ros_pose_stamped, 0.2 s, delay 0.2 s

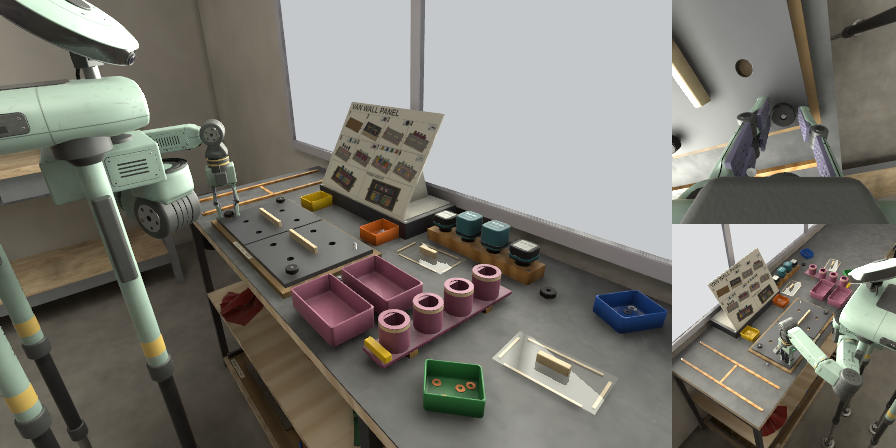R 425 213 50, 0 0 -100, -96 29 0, 37. Base. Camera 94 -961 514, 48 77 -42, 83 -55 -7
pose: {position: {x: 0.4255, y: 0.2126, z: 0.0504}, orientation: {x: 0.594, y: -0.805, z: 0.000, w: 0.000}}
gripper: {position: 0.0367}
base: {forward: 0.0000, left: 0.0000, turn_left: 0.000}

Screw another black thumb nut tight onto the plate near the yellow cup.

pose: {position: {x: 0.4255, y: 0.2124, z: 0.0502}, orientation: {x: 0.802, y: -0.597, z: 0.000, w: 0.000}}
